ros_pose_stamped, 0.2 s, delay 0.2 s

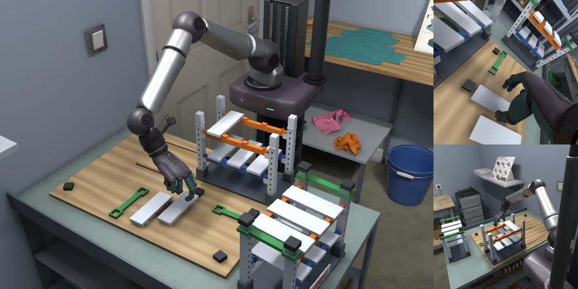R 635 54 83, 1 -5 -100, -4 100 -5, 55, tips 15 12 124, 24 82 125, 7 82 125, -10 40 66, -22 39 60. Base. Camera 1461 785 969, -68 -49 -55, -57 82 -2
pose: {position: {x: 0.6354, y: 0.0539, z: 0.0833}, orientation: {x: -0.018, y: 1.000, z: -0.023, w: 0.002}}
gripper: {position: 0.0554}
thumb: {thumb_x: 0.0151, thumb_y: 0.0119, thumb_z: 0.1242}
index: {index_x: 0.0241, index_y: 0.0823, index_z: 0.1254}
middle: {middle_x: 0.0067, middle_y: 0.0822, middle_z: 0.1255}
ring: {ring_x: -0.0099, ring_y: 0.0402, ring_z: 0.0658}
little: {little_x: -0.0216, little_y: 0.0389, little_z: 0.0597}
base: {forward: 0.0000, left: 0.0000, turn_left: 0.000}

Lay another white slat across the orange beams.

pose: {position: {x: 0.6413, y: 0.0526, z: 0.0755}, orientation: {x: -0.019, y: 0.999, z: -0.028, w: 0.004}}
gripper: {position: 0.0557}
thumb: {thumb_x: 0.0150, thumb_y: 0.0121, thumb_z: 0.1242}
index: {index_x: 0.0242, index_y: 0.0830, index_z: 0.1254}
middle: {middle_x: 0.0066, middle_y: 0.0824, middle_z: 0.1255}
little: {little_x: -0.0214, little_y: 0.0389, little_z: 0.0597}
base: {forward: -0.0001, left: 0.0001, turn_left: 0.000}
